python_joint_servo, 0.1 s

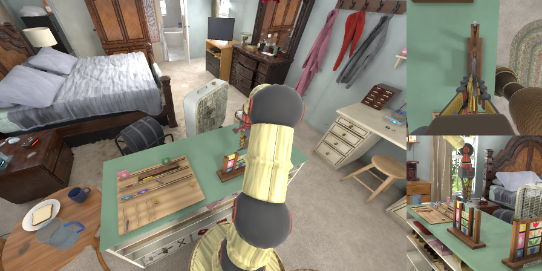R joints 51 10 27 91 -4 49 54, 379 -459 259, -1 -8 -100, -98 21 0, 8. Torso joints 297. Base. Camera 40 133 954, 56 -45 -69, -63 -78 0
arm.servo_j([0.893, 0.171, 0.480, 1.586, -0.078, 0.853, 0.938])
arm.gripper.move(0.008)
torso.move(0.297)
base.move(0.000, 0.000, 0.000)

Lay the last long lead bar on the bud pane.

arm.servo_j([0.900, 0.185, 0.483, 1.576, -0.089, 0.844, 0.986])
arm.gripper.move(0.000)
